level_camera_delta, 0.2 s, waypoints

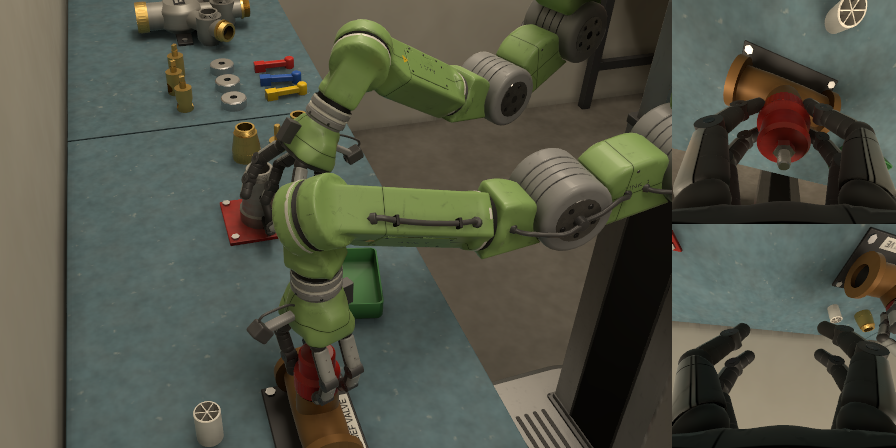R -88 657 892, -50 82 -27, 48 0 -88, 75, tips 18 -45 146, 18 45 146, -18 45 146, -18 -45 146. L -17 744 664, 0 100 1, -58 -1 82, 40, tips 19 27 146, 18 -28 146, -18 -28 146, -18 27 146. Base. Camera 869, 1 61 80, 100 -1 0

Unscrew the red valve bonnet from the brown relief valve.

R501500500500500500501t500500500i500500500m500500500r500500500 L500497500499442500485t499474490i500538483m500537483r500463483 B500500500
